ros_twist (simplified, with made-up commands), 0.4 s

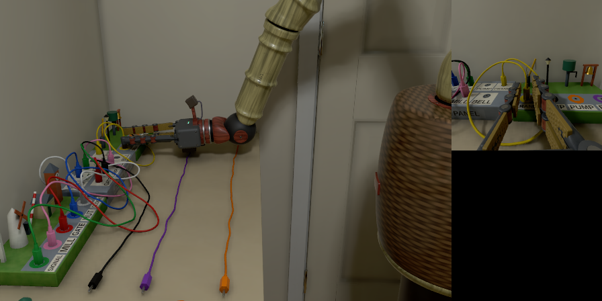R 792 -96 54, 98 21 -7, 21 -98 1, 21. Base. Camera 342 902 433, 19 -91 -36, -98 -20 -1

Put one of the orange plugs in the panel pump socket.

twist: {linear: {x: -0.106, y: -0.021, z: 0.081}, angular: {x: -0.02, y: 0.09, z: 0.08}}
gripper: {position: 0.021}
cmd_vel: {linear: {x: 0.000, y: 0.000}, angular: {z: 0.000}}
